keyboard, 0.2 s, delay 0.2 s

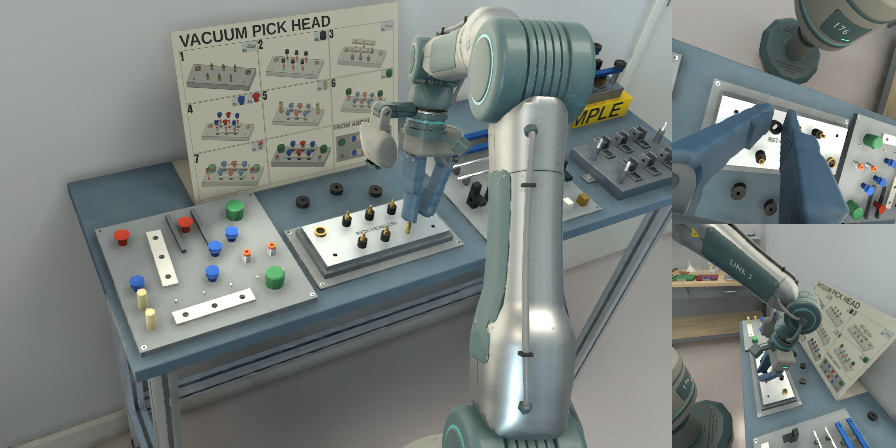R 208 754 863, -1 92 -40, -87 -20 -44, 15. Camera 824, 7 67 74, 99 -11 0

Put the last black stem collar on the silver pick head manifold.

> a1 f3 w1 x4
